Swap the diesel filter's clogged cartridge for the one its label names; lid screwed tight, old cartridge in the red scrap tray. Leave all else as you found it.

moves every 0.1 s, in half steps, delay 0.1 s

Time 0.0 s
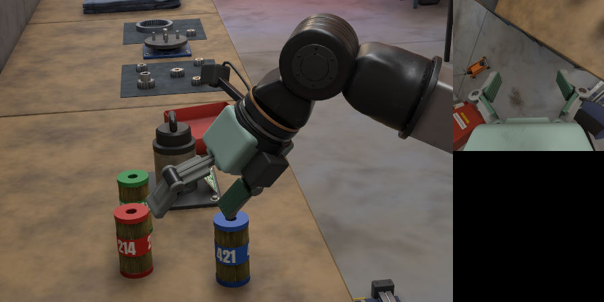C523 R489593431441579515567538564096e546557417

hold
B505500500
B516500500
B532500500
B546500500
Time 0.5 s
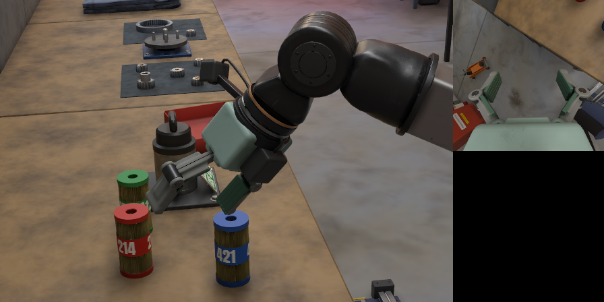C523 R489593435441579515567538564096e545557419

B555500500
B557500500
B554500500
B546500500
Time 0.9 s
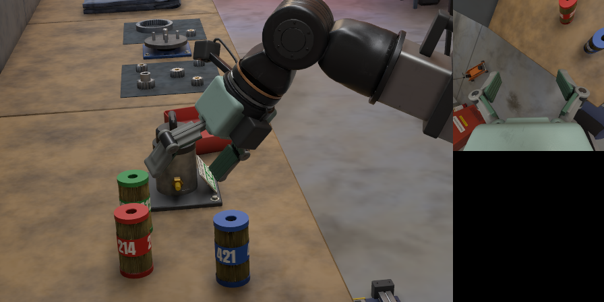C523 R486593458441579515567538564096e543557441

B533500500
B517500500
hold
hold
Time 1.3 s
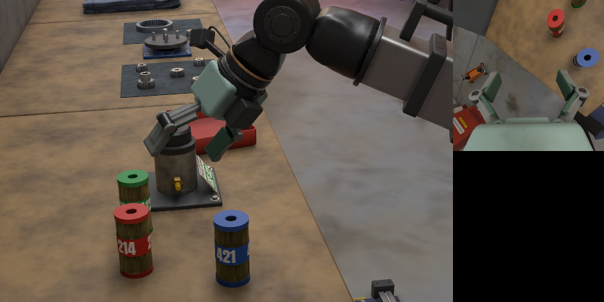C523 R485593471441579515567538564096e541557456

hold
hold
hold
R500500500498502501500
R499502508490512500500
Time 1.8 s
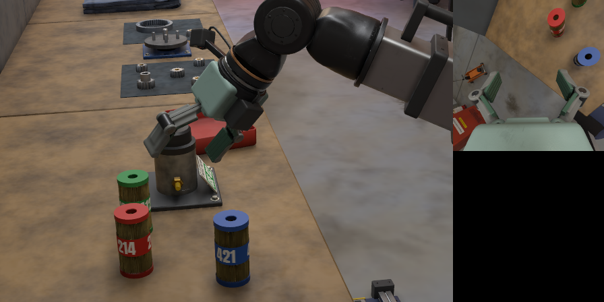C523 R485593470441579515567538564096e541557455

R498504520480526501500
R495508535469542500500
R494510546456558500500
R492512560445578499500
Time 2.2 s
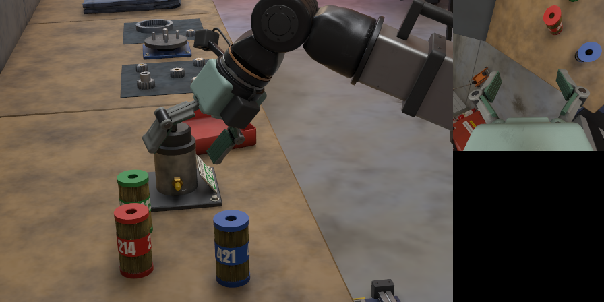C523 R485594473442580515573543553096e540557458

R493514573433598497500
R492516582429612496500
R491518587431620494500
R491518587434622495500
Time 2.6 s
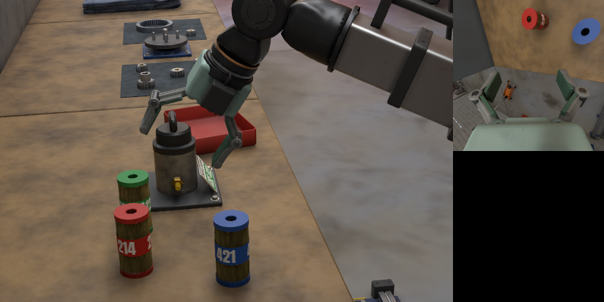C523 R483596483450586513586551495096e534556468

R491518587439626495500
R491518587443628497500
R490516586448630499500
R490516588450630502500
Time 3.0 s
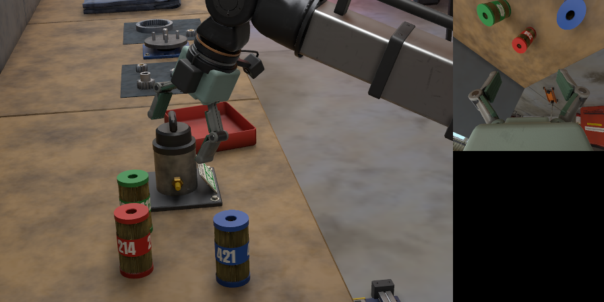C523 R482599497461591512558534426096e526555481

R490516588454632504500
R490518588457632507500
R488516587459632510500
R490516586462632513500
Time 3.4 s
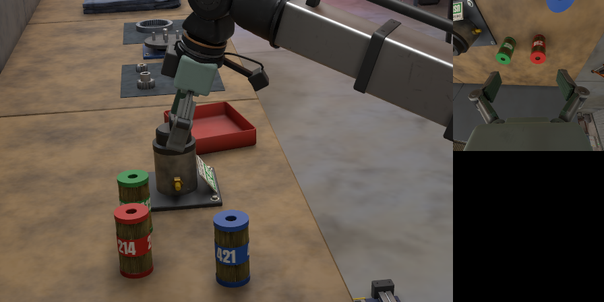C523 R480602512469594512491510401096e519555494

R491516587462632513500
R490518588462634513500
R490518588460634514500
R488516587462634513500
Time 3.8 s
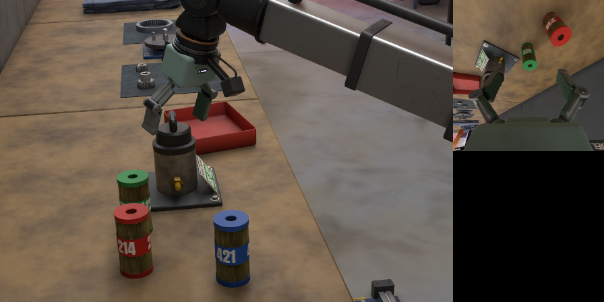C523 R478605526472595514426488434096e515557506

R490516586462634513500
R490518586461634509500
R490518586461634506500
R490518588463636502500
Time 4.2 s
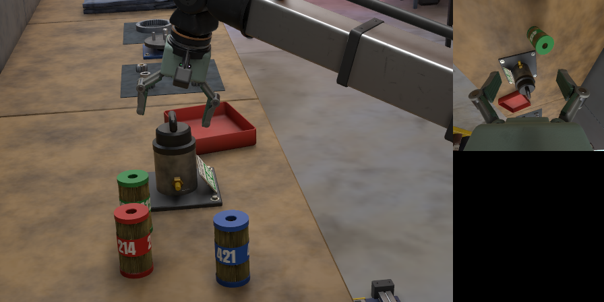C523 R477607540475596512404474506096e511559519

R490516588465636498500
R491516587467638494500
R490516586470638491500
R490518586473638489500
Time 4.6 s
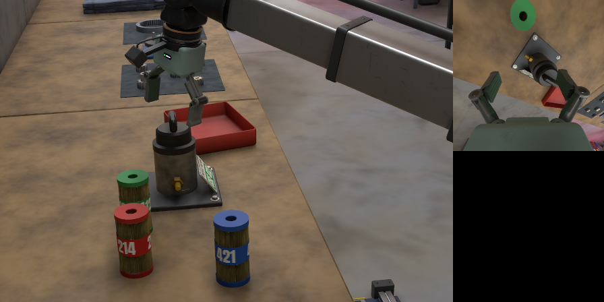C523 R475610554484598508436483575096e504559535

R491516584477636488500
R492514576484622487500
R493512565490604488500
R495510551494582489500
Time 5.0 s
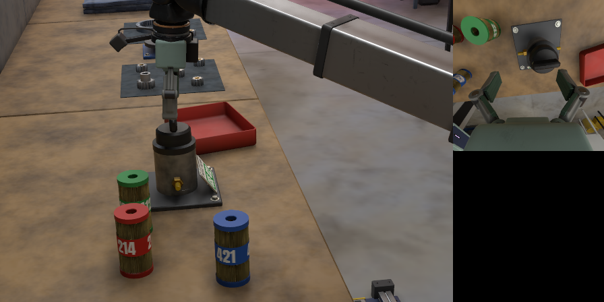C523 R474613568494600502505498600096e496561551

R495508538495562491500
R496506524496540495500
R499502511499520498500
hold
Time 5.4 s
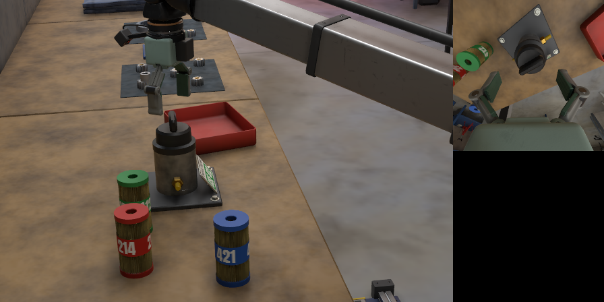C523 R473614575500600500544500590096e491562559

hold
hold
hold
R500510500
R500520500
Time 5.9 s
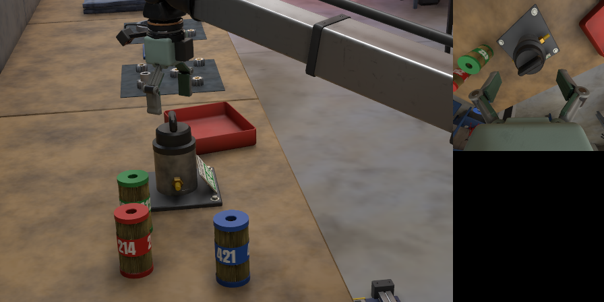C523 R473614575500600500547500588096e491562559

R501542502
R501558502
R503564503
R501560502
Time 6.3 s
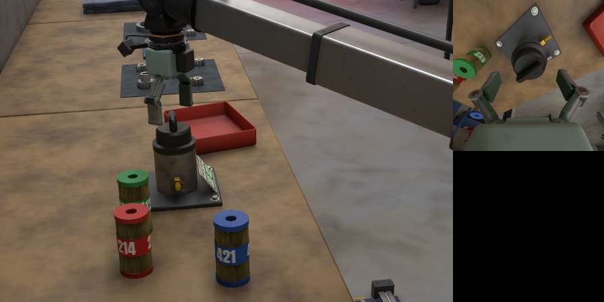C523 R473621576500600500546500589096e492566559

R501546502
R500534500
R500522500
hold
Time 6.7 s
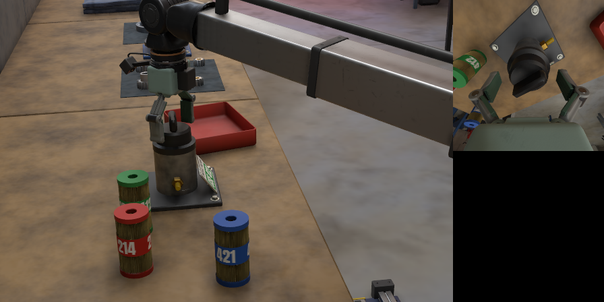C523 R473629576500600500546500589096e492574559

hold
R500500500500500500460
R500500500500500500460
R500500500500500500460
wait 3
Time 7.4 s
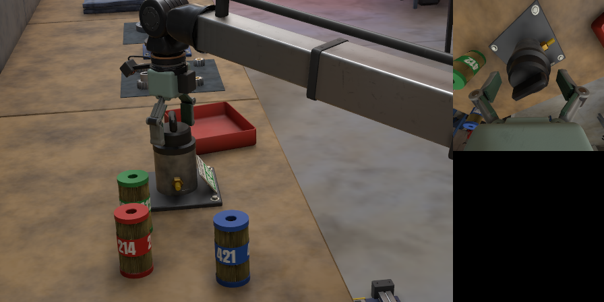C523 R473629576500600500546500589096e492575559

R500500500500500500460
R500500500500500500460
R500502500500500500490
R500502500500500500490
R500502500500500500490
hold
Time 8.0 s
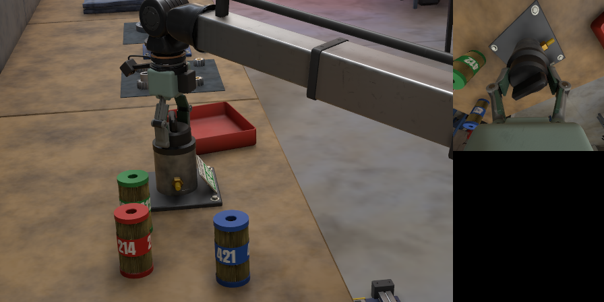C523 R473629576500600500546500589065e492575559

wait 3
R500502500500486500500
R500502500500470500500
R500502500500444500500
R500502500500418500500
R500502500500390500500
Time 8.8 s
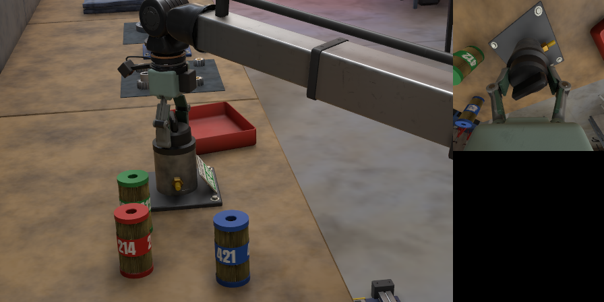C523 R473629576500600500536500593065e492575559

R500502500500370500500
R500502500500358500500
R500502500500352500500
R500502500500350500500
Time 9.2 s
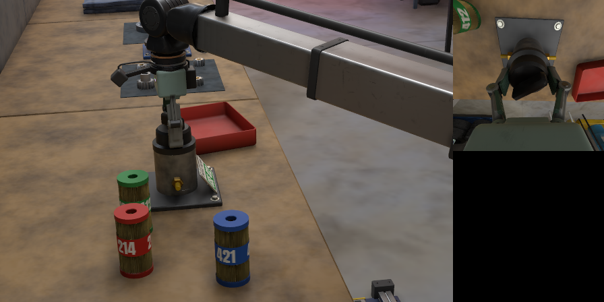C523 R473629576500600500471500596065e492575559

R500502500500350500500
R500502500500350500500
R500502500500350500500
R500502500500350500500
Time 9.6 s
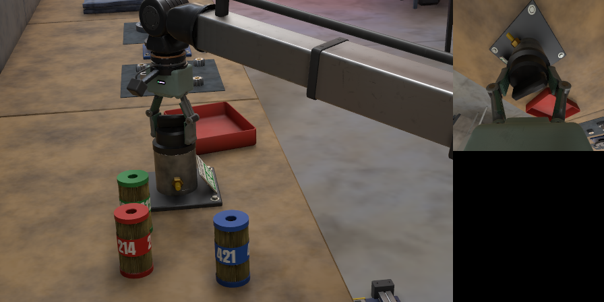C523 R473629576500600500410500544065e492575559

R500502500500350500500
R500502500500350500500
R500502500500350500500
R500502500500350500500
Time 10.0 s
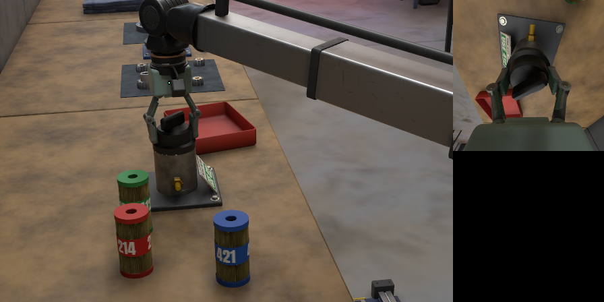C523 R473629576500600500407500463065e492575559

R498502501500350500500
R498502501500350500500
R498502501500350500500
R500502500500350500500
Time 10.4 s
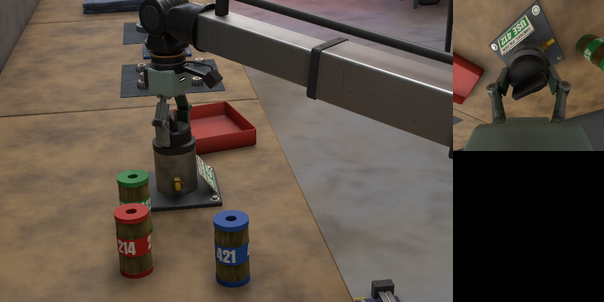C523 R473629576500600500465500406065e492575559

R500502500500350500500
R500500500500350500500
R500500500500350500500
R500500500500350500500
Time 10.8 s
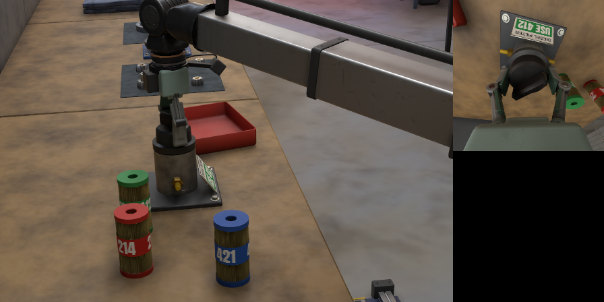C523 R473629576500600500545500411065e492575559

R499498498500352500500
R499498498500352500500
R499498498500352500500
R500496500500350500500
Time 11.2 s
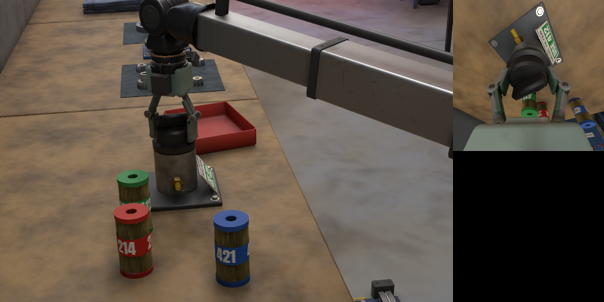C523 R473629576500600500597500474065e492574559

R500496500500358500500
R500496500500396500500
hold
hold
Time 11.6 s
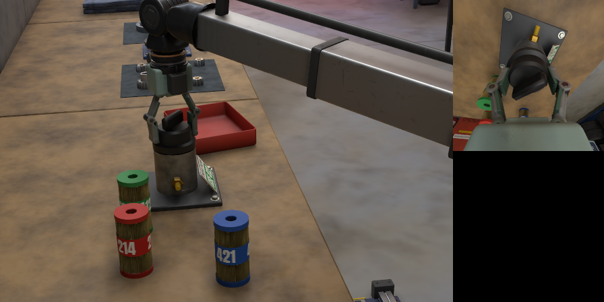C523 R473629576500600500587500549065e492574559

hold
hold
hold
R500500500
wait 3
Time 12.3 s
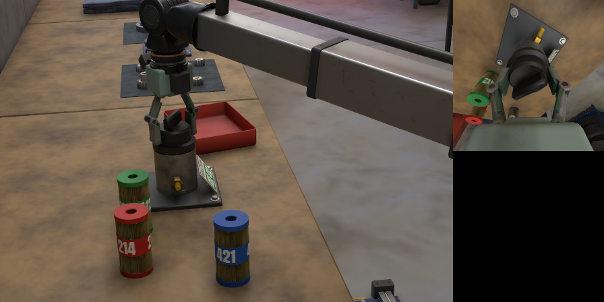C523 R473629576500600500582500557065e492574559

R502498499500502500514
R500496497500512500500
R500498497500552500500
R500498497500600500500
R500502500500634500500
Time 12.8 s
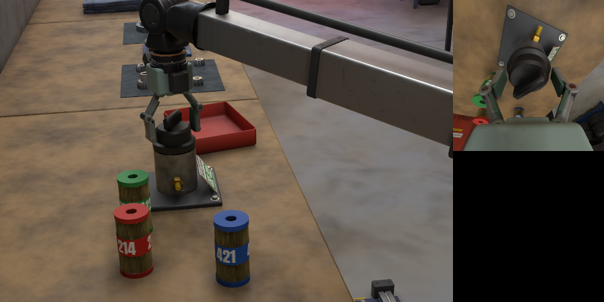C523 R473628576500600500590500544079e492574559

R500504500500652500500
R500504500500656500500
R500502500500658500500
R500502500500658500500
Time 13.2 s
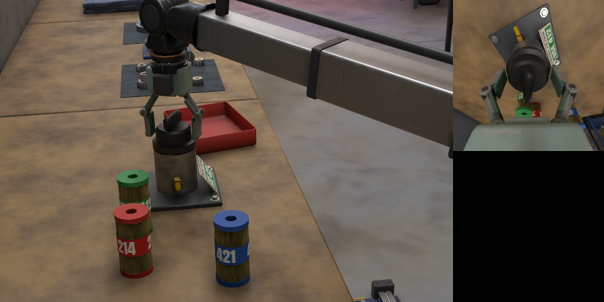C523 R473629576500600500593500464079e492574559

R500502500500658500500
R500502500500658500500
R500502500500658500500
R500500500500660500500
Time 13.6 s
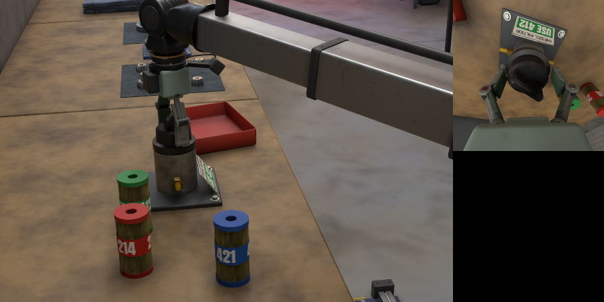C523 R473629576500600500531500405079e492575559

R500500500500660500500
R500500500500658500500
R500500500500658500500
R500500500500658500500
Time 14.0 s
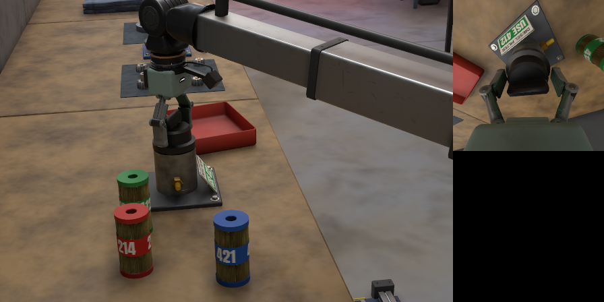C523 R473629576500600500445500416079e492575559

R500500500500658500500
R500500500500658500500
R500500500500658500500
R500500500501660502500
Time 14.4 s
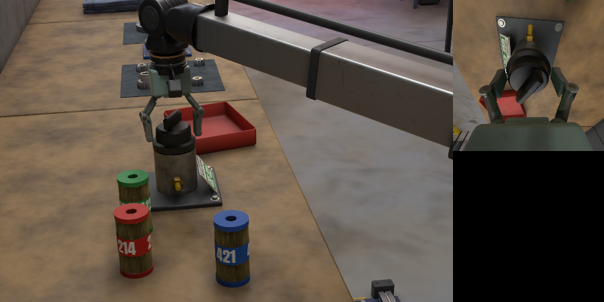C523 R473629576500600500401500489079e492575559

R500500500501652502500
R500500500500612500500
R500500500500566500460
R500500500500530500460
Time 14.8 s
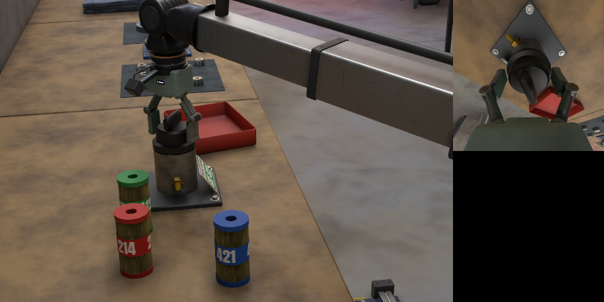C523 R473629576500600500421500561079e492575559

R500500500500514500460
R500500500500504500460
R500500500500490500490
R500500500500446500490
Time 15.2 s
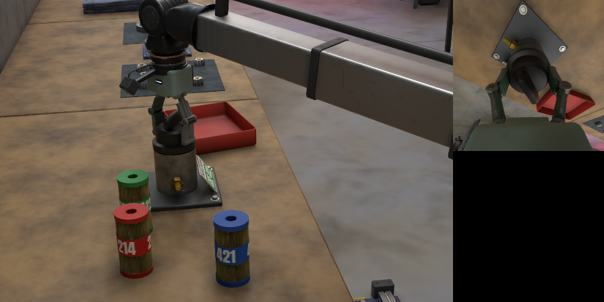C523 R473629576500600500427500568066e492575559

R500500500500398500490
R500500500500364500500
R500500500500348500500
R500500500500342500500
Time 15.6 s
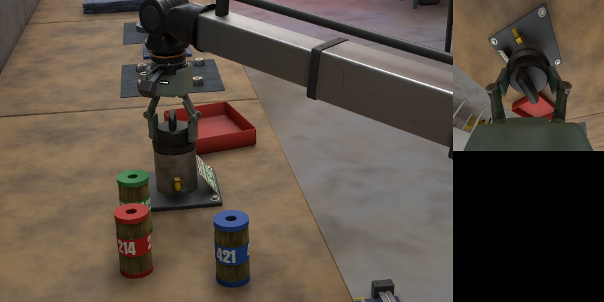C523 R473629576500600500402500520066e492575559

R500500500500340500500
R500500500500340500500
R500500500500340500500
R500500500500340500500
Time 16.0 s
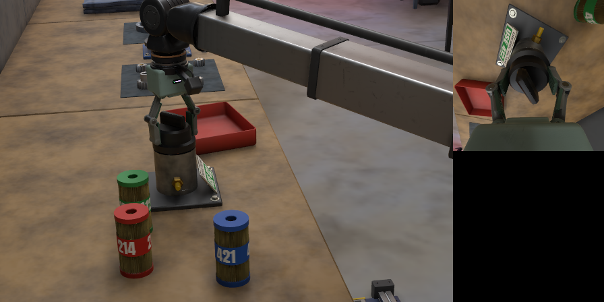C523 R473629576500600500423500437066e492575559

R500500500500340500500
R500500500500340500500
R499500498500340500500
R499498498500340500500
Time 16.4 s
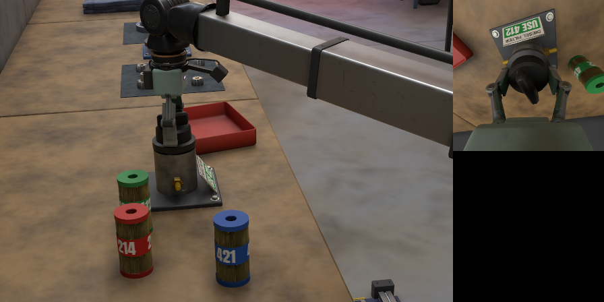C523 R473629576500600500501500400066e492575559

R499498498500340500500
R499498498500340500500
R499496498500340500500
R499496498500340500500
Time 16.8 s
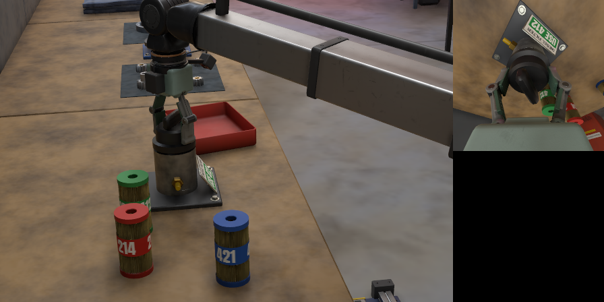C523 R473629576500600500579500438066e492574560

R499494498500340500500
R500494497500340500500
R500494497500348500500
R500494497500388500500
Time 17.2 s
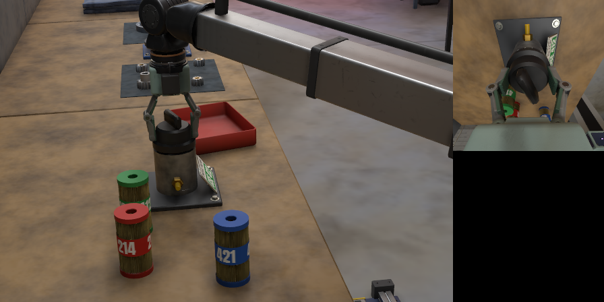C523 R473628576500600500597500522066e492574560

hold
R500494497500474500500
hold
hold
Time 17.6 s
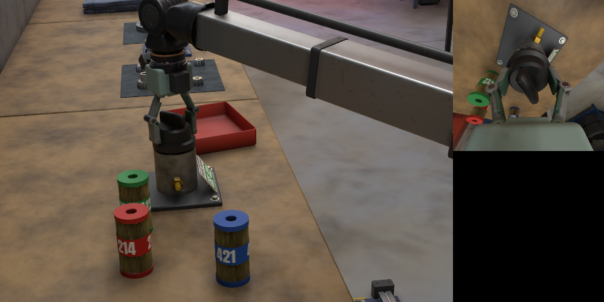C523 R473628576500600500582500557066e492574559

hold
hold
R502498499
hold
hold
hold
R500500500500500500500
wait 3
R502496499500502500513
R500494497500514500500
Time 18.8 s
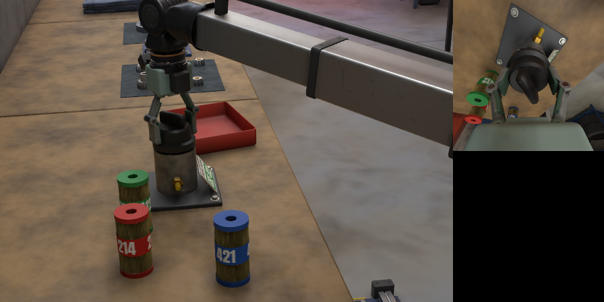C523 R473628576500600500582500558066e492574560

R500494497500554500500
R499498498500600500500
R500502500500636500500
R500502500500652500500
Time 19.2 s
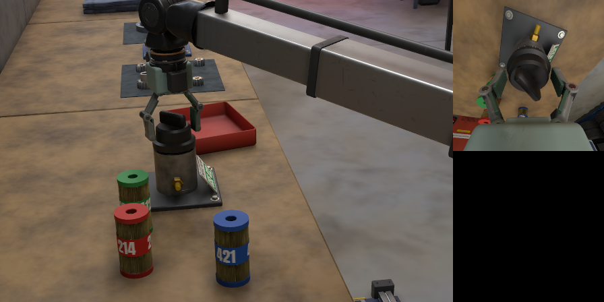C523 R473628576500600500593500537079e492574559

R500504500500656500500
R500502500500658500500
R500502500500658500500
R500502500500658500500
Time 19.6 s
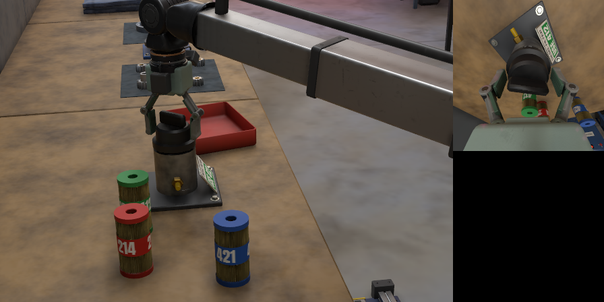C523 R473628576500600500589500454079e492574559

R500502500500658500500
R500502500500658500500
R500500500500658500500
R500500500500660500500
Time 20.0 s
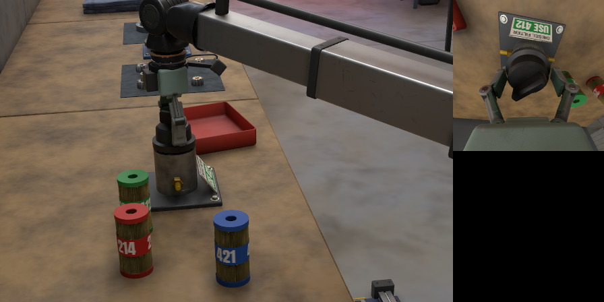C523 R473628576500600500520500402079e492574559

R500500500500660500500
R500500500500660500500
R500500500500658500500
R500500500500658500500
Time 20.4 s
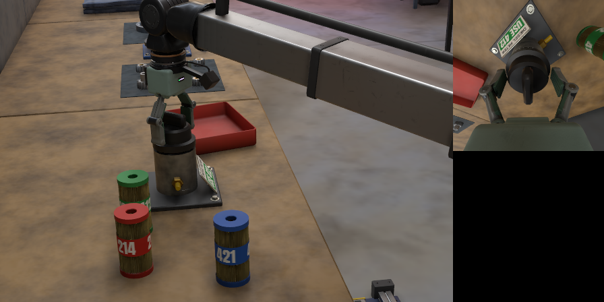C523 R473628576500600500436500423079e492574559

R500500500500658500500
R500500500500658500500
R500500500500658500500
R500500500500650500500
